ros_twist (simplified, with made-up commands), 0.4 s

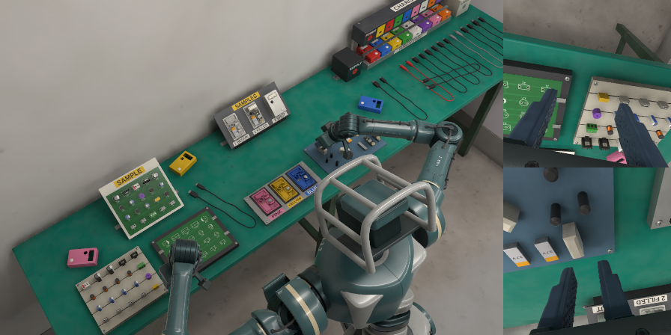R 500 -293 67, 50 2 -87, -4 100 0, 23. L 344 392 133, 22 13 -97, -1 99 14, 60. Base. Camera -282 543 1474, 49 -33 -81, -60 -80 -3

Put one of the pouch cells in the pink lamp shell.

right_twist: {linear: {x: 0.042, y: -0.092, z: -0.033}, angular: {x: -0.01, y: -0.01, z: 0.04}}
right_gripper: {position: 0.023}
left_twist: {linear: {x: 0.000, y: 0.000, z: 0.000}, angular: {x: 0.00, y: 0.00, z: 0.00}}
left_gripper: {position: 0.060}
cmd_vel: {linear: {x: 0.000, y: 0.000}, angular: {z: 0.000}}
